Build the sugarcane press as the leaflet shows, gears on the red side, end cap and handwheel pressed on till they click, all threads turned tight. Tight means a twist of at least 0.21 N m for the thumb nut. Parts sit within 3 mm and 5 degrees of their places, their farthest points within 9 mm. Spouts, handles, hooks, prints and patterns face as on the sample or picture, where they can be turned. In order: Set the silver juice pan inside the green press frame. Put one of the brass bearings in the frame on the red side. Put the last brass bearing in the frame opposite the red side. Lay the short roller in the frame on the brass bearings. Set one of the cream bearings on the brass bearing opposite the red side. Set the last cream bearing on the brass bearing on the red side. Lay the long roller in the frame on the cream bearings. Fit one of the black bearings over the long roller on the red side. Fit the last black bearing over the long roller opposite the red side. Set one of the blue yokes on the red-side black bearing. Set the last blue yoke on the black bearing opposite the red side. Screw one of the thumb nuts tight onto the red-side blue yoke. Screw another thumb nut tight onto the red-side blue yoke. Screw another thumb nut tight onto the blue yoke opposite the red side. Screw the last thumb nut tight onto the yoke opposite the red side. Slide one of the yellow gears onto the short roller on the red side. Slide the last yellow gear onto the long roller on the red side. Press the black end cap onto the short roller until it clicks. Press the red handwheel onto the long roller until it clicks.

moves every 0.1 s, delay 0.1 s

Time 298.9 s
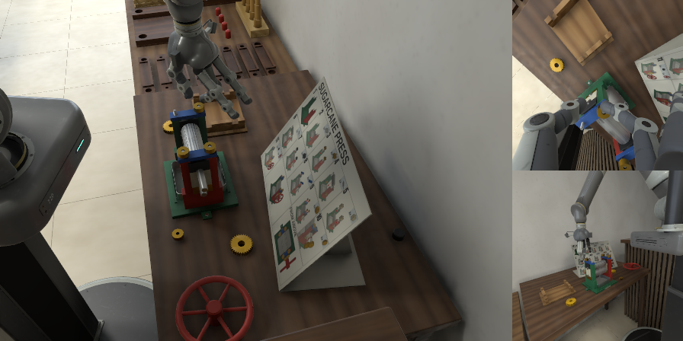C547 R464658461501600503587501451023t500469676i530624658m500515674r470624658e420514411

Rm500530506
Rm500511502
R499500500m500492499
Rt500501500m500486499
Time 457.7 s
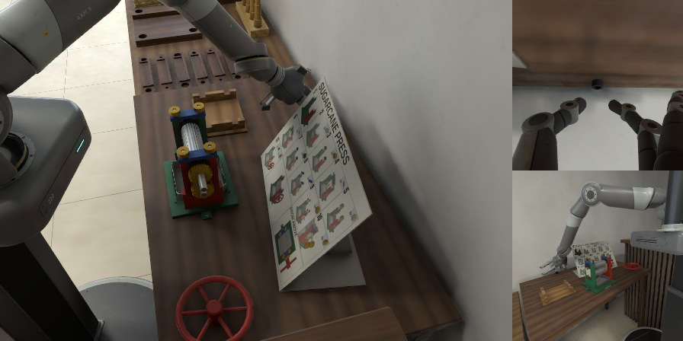C547 R546696500571567522474496596039t500468676i530623659m500530678r470625657e442576447

R507509499501498497500
R504505498
hold
hold
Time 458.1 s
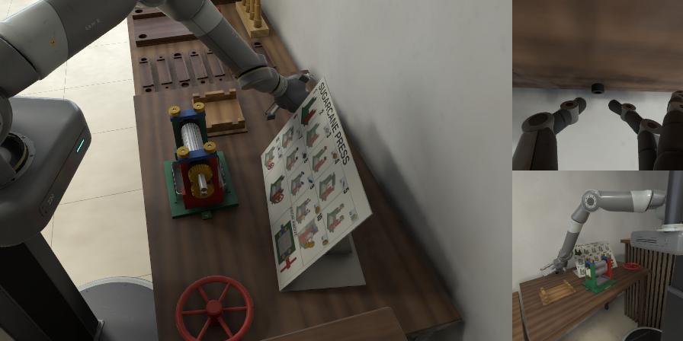C547 R549700500574563525471497596039t500468676i530623659m500530678r470625657e446581446

hold
hold
R503507501501499500500
R506513503
R509516502
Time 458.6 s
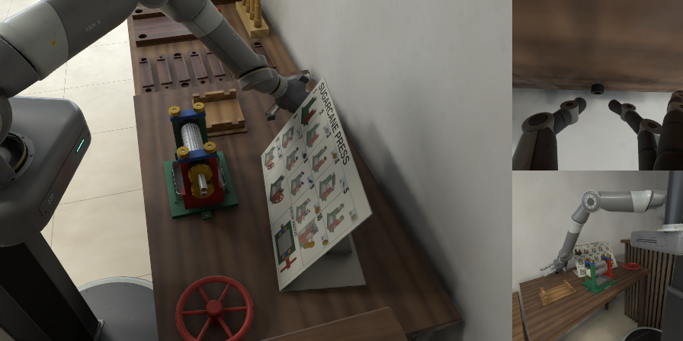C547 R549701500573563526470496595039t500468676i530623659m500530678r470625657e447582445

R509513503
R507510502
R505506502
R503504501
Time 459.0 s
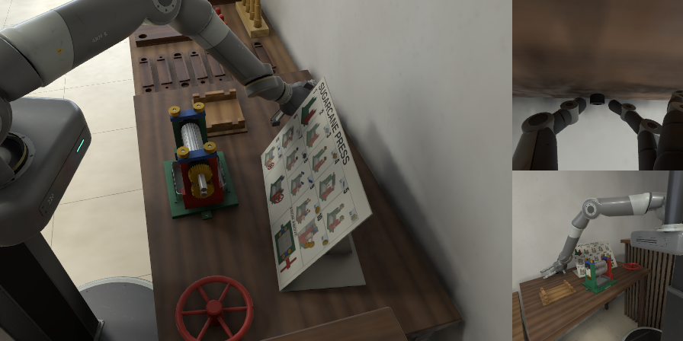C547 R553707501573563526470496595039t500468676i530623659m500530678r470625657e449590445

R501503501
Ri500502498
Ri500503498
Ri500503497
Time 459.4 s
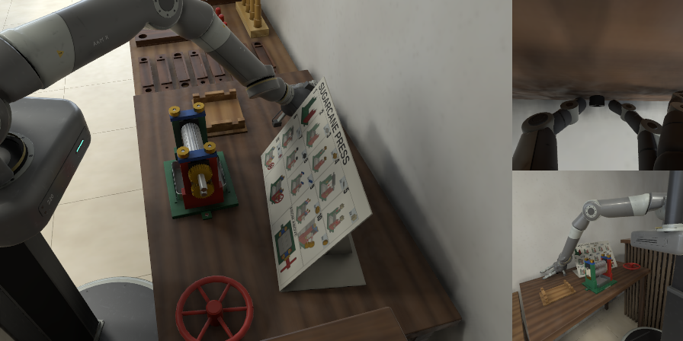C547 R554708502573563526470496595039t500468676i530623658m500530678r470625657e449591445

Ri500503497
Ri500501498
R500503500t500500501
R501504500i500499501
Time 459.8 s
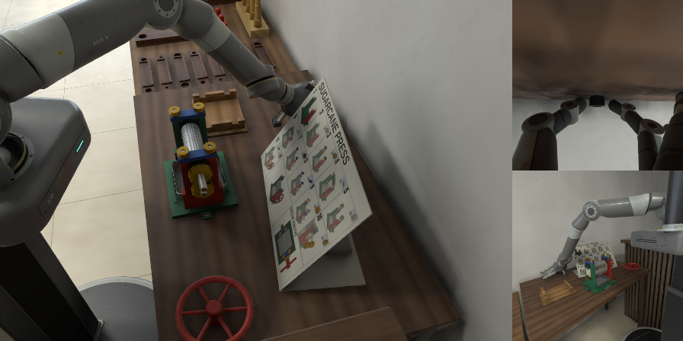C547 R554708502574563526470496595038t500468675i530626655m500530678r470625657e449592445

Ri500499502
Ri500499502
hold
Rt500499500i500499501
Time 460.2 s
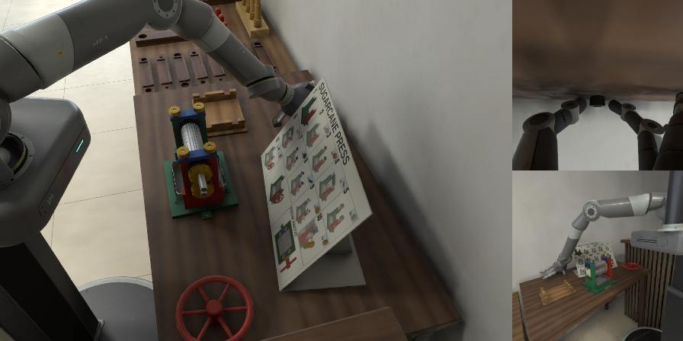C547 R554708502574562526470496595038t500469676i530626656m500530678r470625657e449592445

Rt500504500i500498501m500496500
Rt500505500i500499501
Rm500495500
Rt500505500m500495500
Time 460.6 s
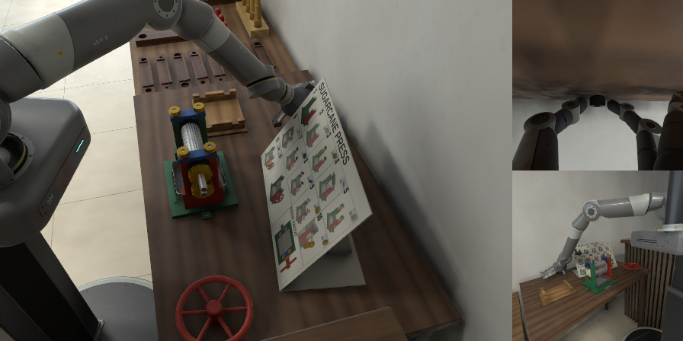C547 R554708502574562526470496595033t500470676i530624657m500527678r470625657e449592445

Rt500505500m500496500
Rt500505500m500495500
Rt500506500m500495500
Rm500495500
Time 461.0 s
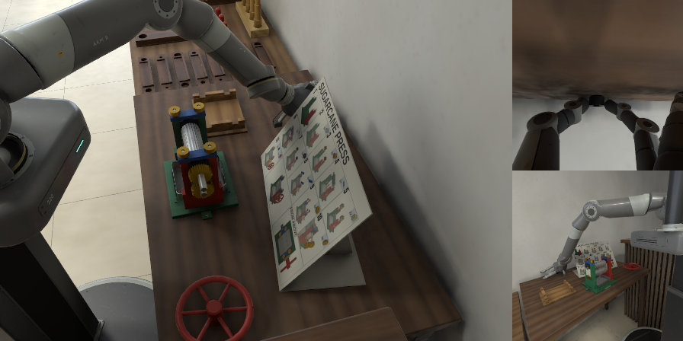C547 R554708502574562526470496595026t500473676i530625656m500522678r470625657e449592445

Rt500504499i500499501m500496499
Rt500508497i500496504m500490496r500496503
Rt500512495i500492507m500483493r500492507
Ri500491508r500492506
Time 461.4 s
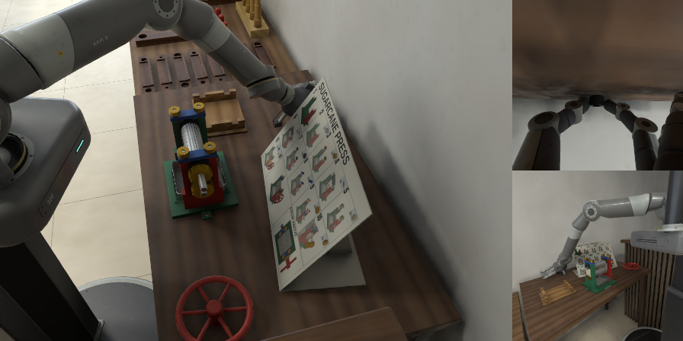C547 R554708502574562526470496595022t500475676i530625657m500520678r470622659e449592445

Rt500513496m500482493r500492506
Rt500512496i500491508r500492506
Ri500490508r500492505
R499503498i500490508r500492505
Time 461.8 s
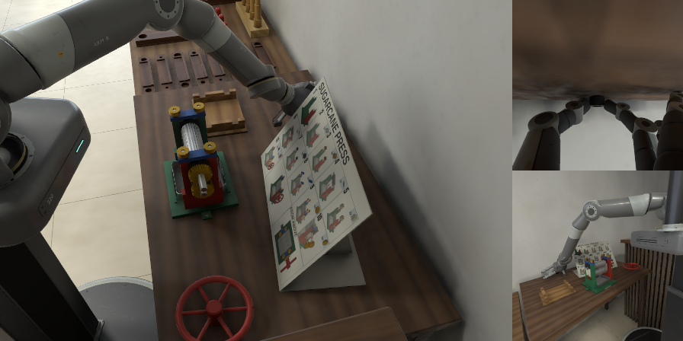C547 R554708502573563527469495595021t500476675i530621661m500520678r470613666e450592444

R499502497r500492505
R499500496i500490507r500492505
R500500496i500489508r500492505
R500500497
